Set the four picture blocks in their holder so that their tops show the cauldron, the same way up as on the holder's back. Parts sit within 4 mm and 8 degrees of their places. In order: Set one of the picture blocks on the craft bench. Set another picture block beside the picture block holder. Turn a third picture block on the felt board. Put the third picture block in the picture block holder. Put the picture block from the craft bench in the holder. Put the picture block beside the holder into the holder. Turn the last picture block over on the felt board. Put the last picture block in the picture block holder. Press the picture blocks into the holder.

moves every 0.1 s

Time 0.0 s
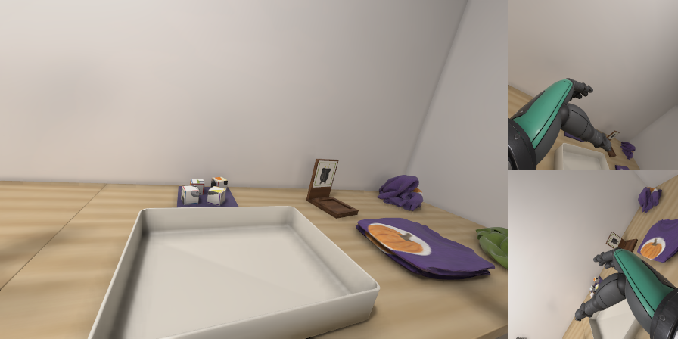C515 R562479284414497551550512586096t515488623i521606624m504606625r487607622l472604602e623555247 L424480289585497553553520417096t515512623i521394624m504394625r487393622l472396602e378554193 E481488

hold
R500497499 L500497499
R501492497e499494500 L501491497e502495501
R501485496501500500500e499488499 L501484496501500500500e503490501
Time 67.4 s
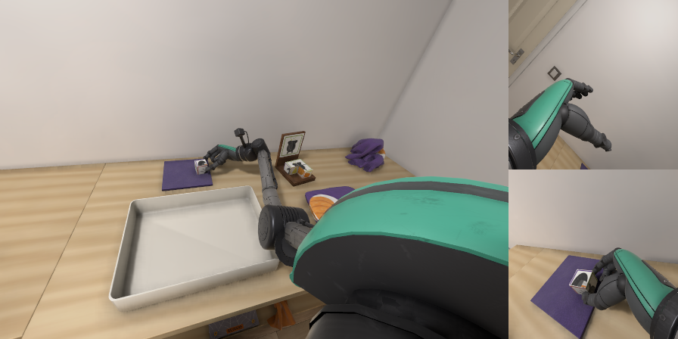C536 R467613402426558465457500590024t515519624i515573626m506544574r490540565l478539559e524586315 L372485268545497589588520457096t515512623i521394624m504394625r487393622l472396602e395561168 E452531

Rt500499500i500499500
Rt500508498i501491498m500500499l501500499
Rt501517496i502483495m500500497r500500497l501500497
R501498500t502520495i503480494
R502494500500499500500t501517496i502483496m500500497r500500497
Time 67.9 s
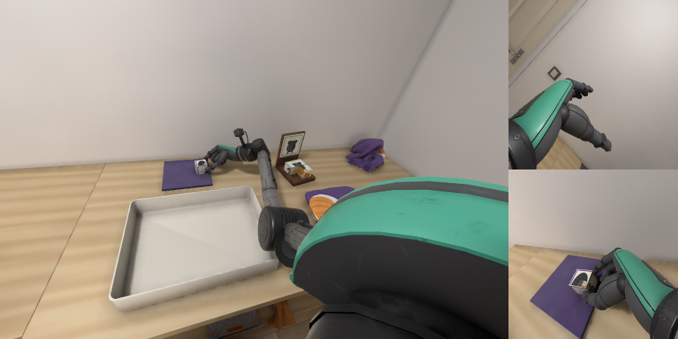C536 R467613402426558465458500591021t515521624i515570625m506544572r490540563l479539557e524587314 L372485268545497589588520457096t515512623i521394624m504394625r487393622l472396602e395561168 E452531

R507490500501496498500t501515497i502485497m500500497r500500497l501500498
R515486499503491494500t501514497i502486497m500500497l501500498
R528484499506484488500i502486497m500500497r500500497l500500498
R540483499509477483500t501513498i502487497m500500497r500500497l500500498
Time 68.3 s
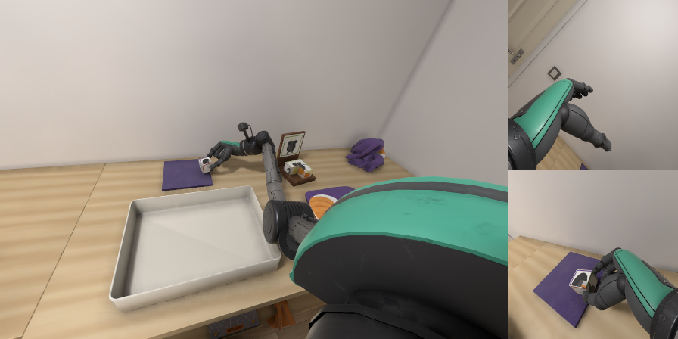C536 R473608401436565459447501585021t515521624i515571625m507544568r491540560l479539555e528583319 L372485268545497589588520457096t515512623i521394624m504394625r487393622l472396602e395561168 E452531

R552483498513470479500m500500497l500500498
R560485496517465476500t501512498m500500497r499501498l500501498
R566487494521463476500
R568489492523462478500i501488497m500501498r499501499l500501499
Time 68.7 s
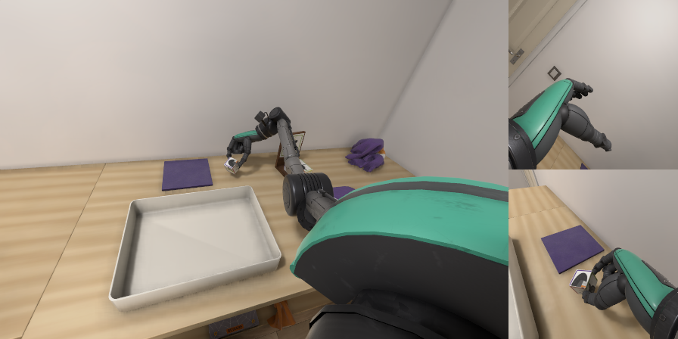C536 R497603400480588458416507554021t515521624i515571625m507544564r490541558l479540552e538571328 L372485268545497589588520457096t515512623i521394624m504394625r487393622l472396602e395561168 E452531

R568489491526462481500r500501499l500501499
R569490490528463485500
R569491489530463489500r500501499l500501499e547517481
R569492488531464492500e548519474
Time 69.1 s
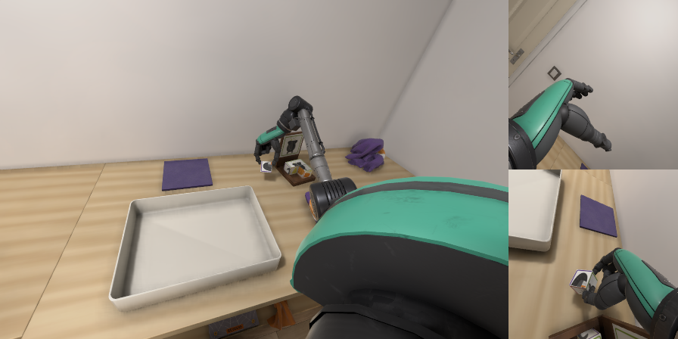C536 R523600397513599488402514516022t515521624i515571625m507545563r490542557l478541552e554574324 L372485268545497589588520457096t515512623i521394624m504394625r487393622l472396602e395561168 E452531

R564496489531465495500e548518468
R556501490531466499500e547516464
R544506492529468503500e535517465
R532509494524473505500
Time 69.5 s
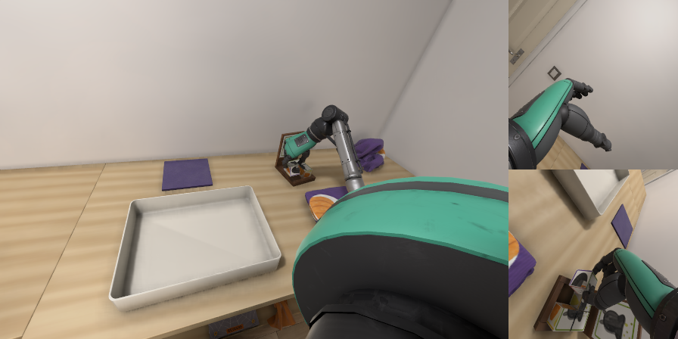C536 R549599395508590543406521472022t515521624i515571625m507545563r490542556l478542551e572581310 L373485268545497589588520457096t515512623i521394624m504394625r487393622l472396602e395561168 E452531

R519510497518480505500
R509510499512487504500
R503507499507492503500
hold
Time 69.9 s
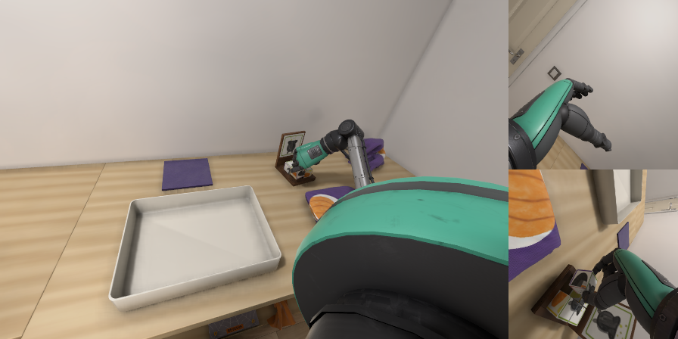C537 R554602394491580560413523457022t515521624i515571625m507545563r490542556l478542551e574586303 L373485268545497589588520457096t515512623i521394624m504394625r487393622l472396602e395561168 E452531

hold
hold
R501501504502500500500
R502502509504499501500
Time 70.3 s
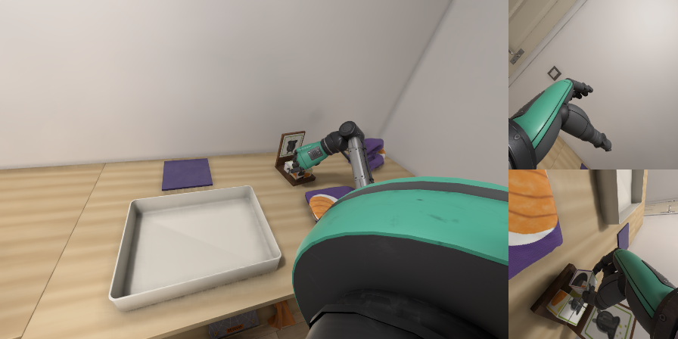C536 R554603396490578561413523457022t515521624i515571625m507545563r490542556l478542551e574586303 L373485268545497589588520457096t515512623i521394624m504394625r487393622l472396602e395561168 E452531

R503503511505499502500
R503503511505499502500
R502504506
R501505502
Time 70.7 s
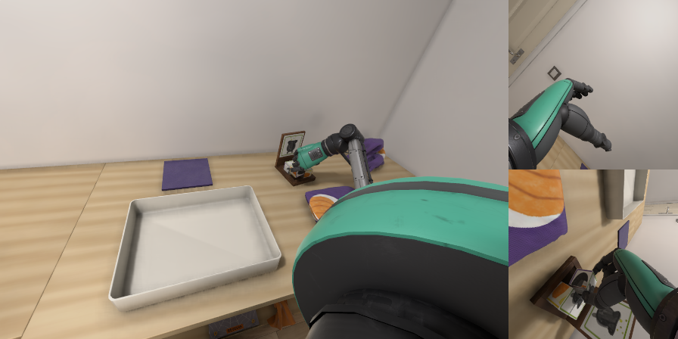C537 R555604399488575565413524457022t515521624i515571625m507545563r490542556l478542551e573586304 L373485268545497589588520457096t515512623i521394624m504394625r487393622l472396602e395561168 E452531

R500505500
R500506500
R499506500499500499500
R499506500498501499500t501509498i501491498r500501500
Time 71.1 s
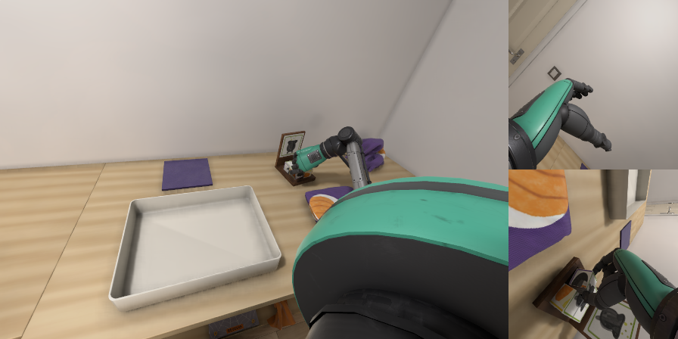C537 R554607399489576565413524457022t515521624i515571625m507545563r490542556l478542551e573586303 L373485268545497589588520457096t515512623i521394624m504394625r487393622l472396602e395561168 E452531

R499502500498501499500t500503500i500497500
R500499500t500499500i500501500r500499500
Rt500499500i500501500r500499500
Rt500498500i500502500
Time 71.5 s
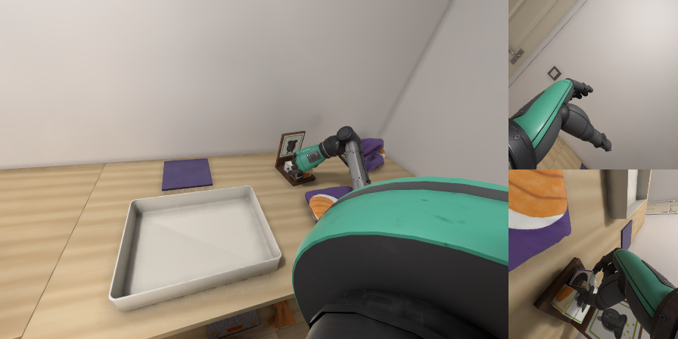C537 R554607399490577564413524457025t515519624i515573625m507545563r490542556l478542551e573586304 L373485268545497589588520457096t515512623i521394624m504394625r487393622l472396602e395561168 E452531

Rt500498500i500502500
Rt500498500
hold
Ri500501500m500500501
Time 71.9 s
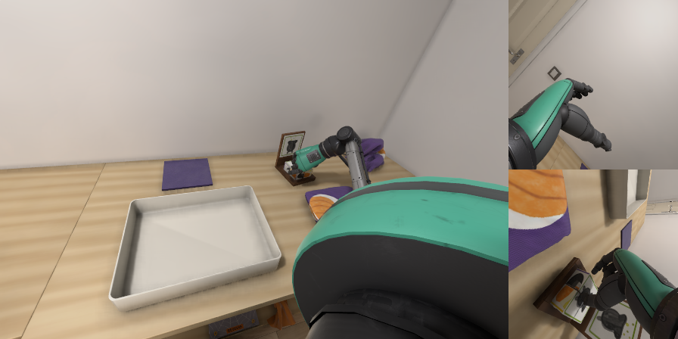C536 R554607399490576564413524457028t515517624i515574625m507545563r490542556l478542551e573586304 L373485268545497589588520457096t515512623i521394624m504394625r487393622l472396602e395561168 E452531

R500499500m500499505r500498503l500499501
R501496500t500501500i500501500m500498507r500499506l501498505
R502491499t500499500i500503500m500499507l500498504
R506483497499503502500t500493500i500509500m500500506r500500503l501498504
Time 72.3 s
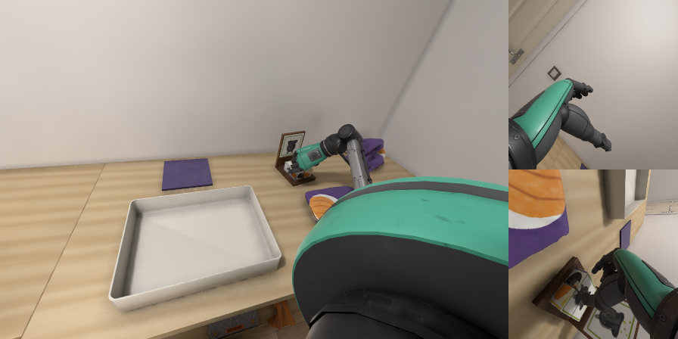C537 R555605399490576564413524457028t515517624i514577625m507543571r490540562l478540555e573585304 L373485268545497589588520457096t515512623i521394624m504394625r487393622l472396602e395561168 E452531

R512476495497507504500t500491500i500509500r500500502l501498503
R519467493496512507500r500500502l501499503
R525461491495515510500r500500502
R528462490495517511500r500500502
